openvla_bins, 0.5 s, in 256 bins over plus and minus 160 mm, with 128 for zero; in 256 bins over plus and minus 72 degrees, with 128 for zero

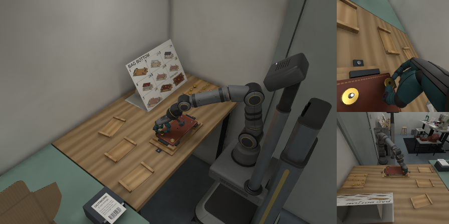R -35 106 1346, -2 76 65, -100 -2 0, 9, tips 15 23 91, 15 52 92, 6 37 54. Base. Camera 1006, 1 -76 -65

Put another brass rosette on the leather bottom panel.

129 132 131 128 128 128 0 128 128 128 128 128 128 128 128 128 128 128 128
